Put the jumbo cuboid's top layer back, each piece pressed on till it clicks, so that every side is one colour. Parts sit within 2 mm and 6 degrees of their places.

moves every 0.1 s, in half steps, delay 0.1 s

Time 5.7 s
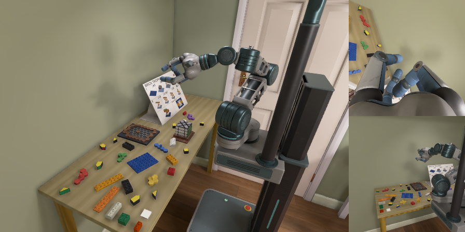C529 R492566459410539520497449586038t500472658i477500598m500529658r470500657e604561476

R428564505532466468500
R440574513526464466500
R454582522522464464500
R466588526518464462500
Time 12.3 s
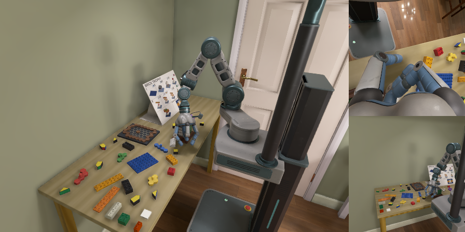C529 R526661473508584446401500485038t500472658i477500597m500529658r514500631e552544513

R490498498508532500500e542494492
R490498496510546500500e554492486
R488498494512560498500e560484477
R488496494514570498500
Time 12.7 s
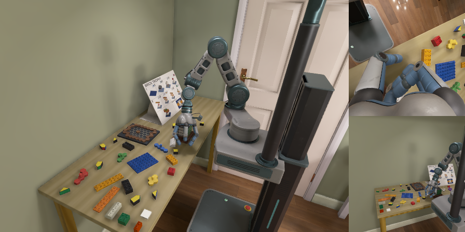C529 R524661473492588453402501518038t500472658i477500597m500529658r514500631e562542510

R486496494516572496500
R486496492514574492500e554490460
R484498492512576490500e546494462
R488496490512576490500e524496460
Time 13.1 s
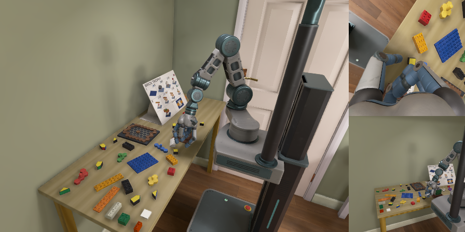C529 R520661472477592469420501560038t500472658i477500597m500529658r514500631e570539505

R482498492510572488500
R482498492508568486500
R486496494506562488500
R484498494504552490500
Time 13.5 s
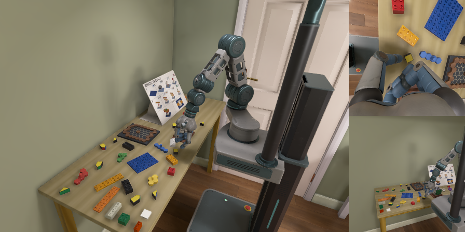C529 R517660471475596490465501594038t500472658i477500597m500529658r514500631e572539496

R486500496502542490500
R488500496502534492500
R490498498502524496500
R494500498500514498500
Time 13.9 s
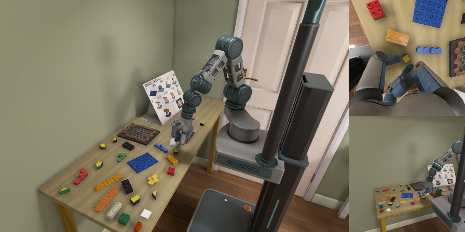C529 R514660470478598498490500599038t500472658i477500597m500529658r514500631e568540493

R496500500500508498500
hold
hold
hold
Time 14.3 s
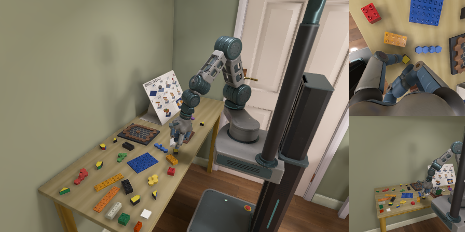C529 R514660470479598498494500600038t500472658i477500597m500529658r514500631e568540493

R500508500
R498516500
R496530500
R496538500
R498538500
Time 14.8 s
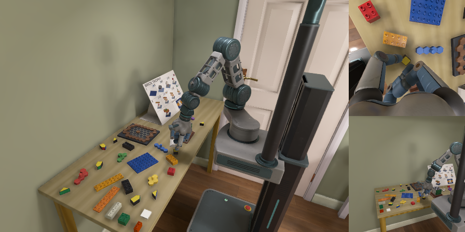C529 R513665470479598498493500600038t500472658i477500597m500529658r514500631e563543491

R498532500
R500522500
R500514500
hold
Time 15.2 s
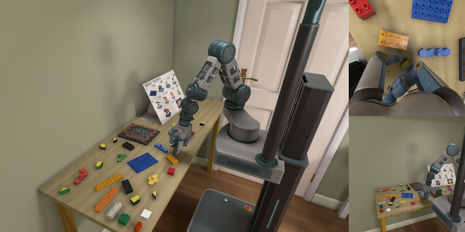C529 R513670470479598498493500600038t500472658i477500597m500529658r514500631e560545489

R500502500
hold
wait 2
Rt500508500m500492500
hold
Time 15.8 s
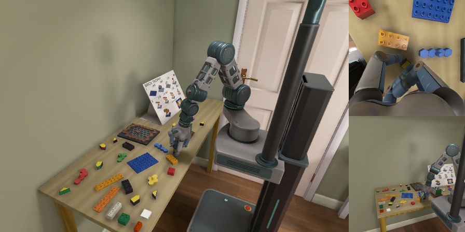C529 R513671470479598498493500600036t500473658i477500597m500528658r514500631e559545488

Rm500492500
hold
hold
Rt500502499m500497499
Rt500503499m500496499
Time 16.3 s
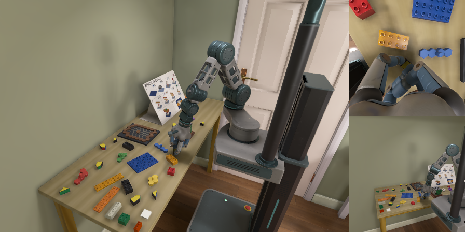C529 R513671470479598498493500600023t500479658i477500597m500521658r514500631e559545488

Rt500504498m500495498
Rt500504498m500494498
Rt500504498m500494497
hold
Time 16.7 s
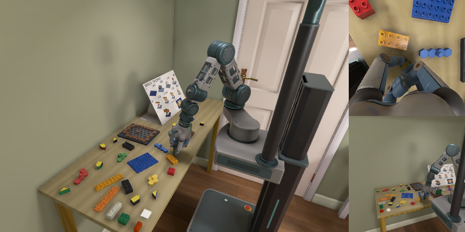C529 R513671470479598498493500600022t500480657i477500597m500521658r514500631e559545488

hold
R500486500
R500470502
R504450514500498500500
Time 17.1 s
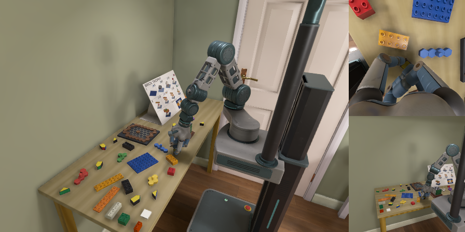C529 R513669470479598498493500600021t500480657i477500597m500520658r514500631e561544490

R510436528500494500500
R516432552500488500500
R521434576500484500500
R525440590500480500500
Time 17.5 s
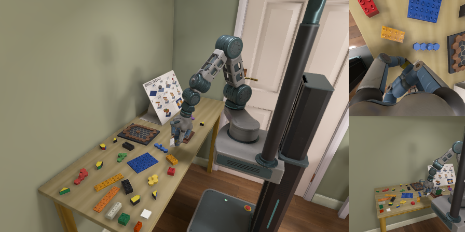C529 R515656478479598497487500599021t500480657i477500597m500520658r514500631e575537500

R527448594500478500500
R527454594502480498500
R527460594502482498500
R523470586500484500500
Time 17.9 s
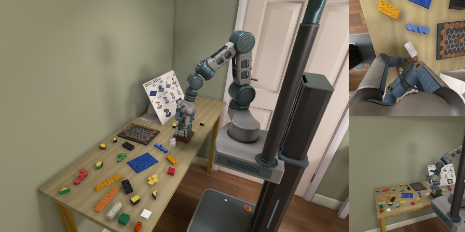C529 R521645498479598494473500596021t500480657i477500597m500520658r514500631e591535507

R519486576500488500500
R514510552
R508528530
R504530512
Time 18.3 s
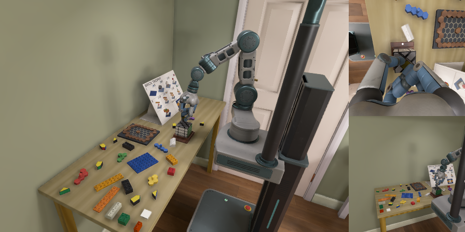C529 R525644512480598492466501594021t500480657i477500597m500520658r514500631e592535509

R500522504
R500512500
hold
hold
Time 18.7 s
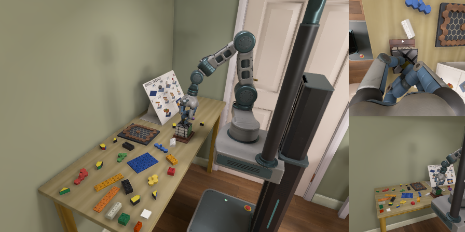C529 R525648513480598492466500594021t500480657i477500597m500520658r514500631e590535510

hold
R498500498502498500500
R498502496504498498500
R500504496504498498500
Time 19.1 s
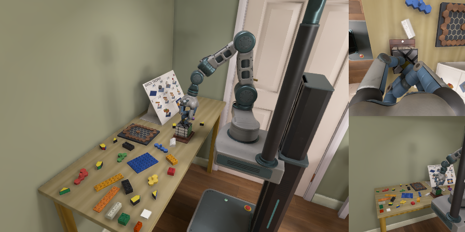C529 R525648513480598493465499594021t500480657i477500597m500520658r514500631e590535509

R500504498
R500504500
R500506500
R500506500
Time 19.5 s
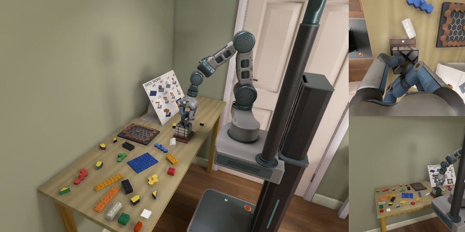C529 R525649512481598495465498594021t500480657i477500597m500520658r514500631e589535509

R500506500
hold
hold
R500500500
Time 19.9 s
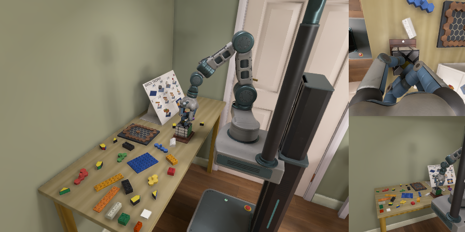C529 R525650512481598495465498594021t500480657i477500597m500520658r514500631e588535510

hold
hold
Rt500489500m500507500
Rt500489498m500507499
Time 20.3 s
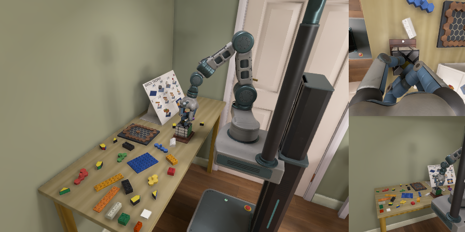C529 R525650512481598495465498594021t500480657i477500597m500520658r514500631e588535510

Rt500490497
Rt500497500m500504500
Rt500502502m500500501
Rt500504503
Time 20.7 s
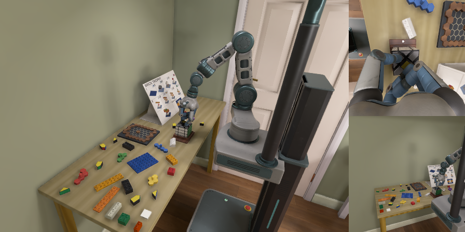C529 R525650512481598495465498594039t500470656i477500597m500527657r514500631e588535510

hold
hold
Rt500501500
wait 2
R500492500
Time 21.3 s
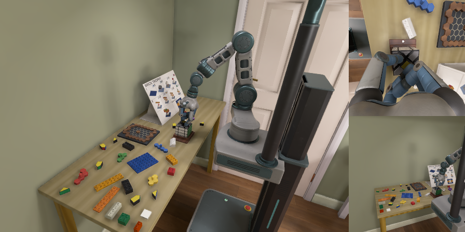C529 R525650512481598495465498594034t500474658i477500597m500526658r514500631e588535510

R500484502
R498478506
R496476512
R492484522
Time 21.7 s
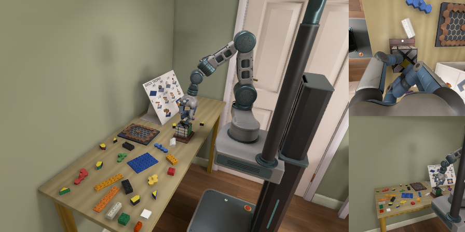C529 R525646514481598495465498594034t500474658i477500597m500526658r514500631e591535509

R490494528
R492504524
R494510516
R498512508
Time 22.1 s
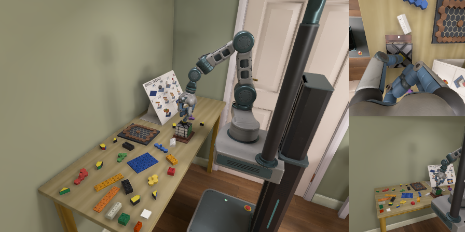C529 R523646518481598494465499594034t500474658i477500597m500526658r514500631e589535511

R498512504
R500514500
R500520502t500499500
R500524502t500497501
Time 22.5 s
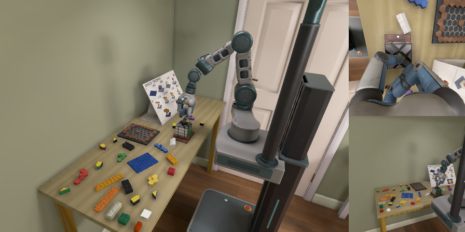C529 R523647518481598493464499593032t500476656i477500597m500526658r514500631e588536511

R500526504t500495503
R500524504t500492505
Rt500492506
hold
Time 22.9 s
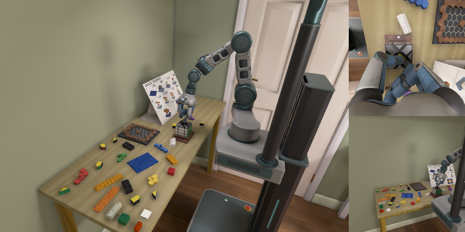C529 R523647518481598493464500593031t500476656i477500597m500526658r514500631e587536512

Rt500492506
Rt500489506
R500518504t500487506
R500504504t500485505
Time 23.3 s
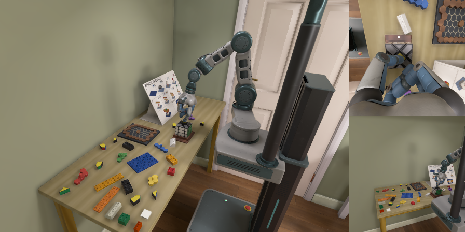C529 R523647519481598492464500593033t500475659i477500597m500526658r514500631e588536512

R488490492506498500500t500485504
R470474472504494500500t500488501
R444472454504488500500t500501497
R422486443504482498500t500510496e444510494
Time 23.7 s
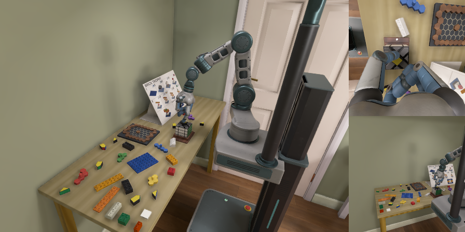C529 R517643514482598494460499592046t500462661i477500597m500526658r514500631e586536510

R411504435502476496500t500511497
R411512431502474496500t500508498
R409514431502472498500
R409516431502470498500
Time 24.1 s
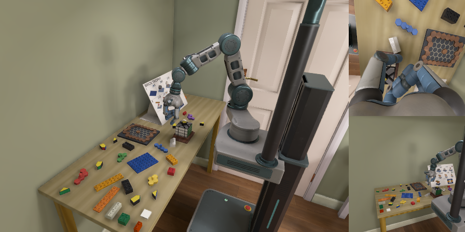C529 R498644500486599492444499583035t500473658i477500597m500526658r514500631e567540507

R411518433502468496500
R411518433504466496500
R411518433504464496500
R411516433504464498500
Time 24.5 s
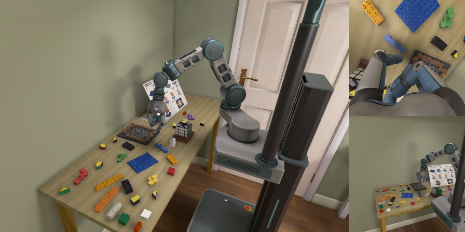C529 R479648485492599492425499566034t500473658i477500597m500526658r514500631e545546501

R411518433504464498500
R413518431506464498500e414550453
R413518431506464498500
R411518433506466498500
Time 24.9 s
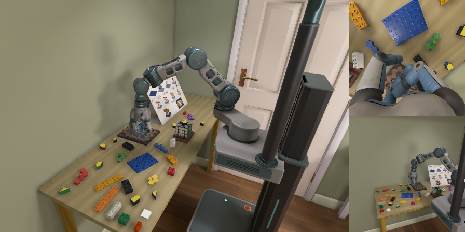C529 R463651473496600493412500547034t500473658i477500597m500526658r514500631e531553494

R409518433504466498500
R411518431504468500500
R413516431504470500500
R413516433506472500500
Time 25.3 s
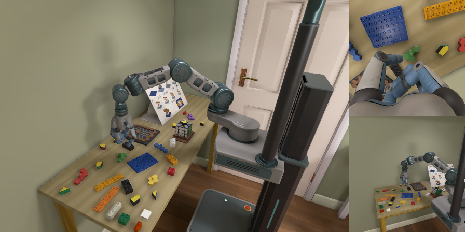C529 R444655458499600496403500524034t500473658i477500597m500526658r514500631e512565481

R417518437506476502500
R424516441504480502500
R436510451502484502500
R446510462502488502500
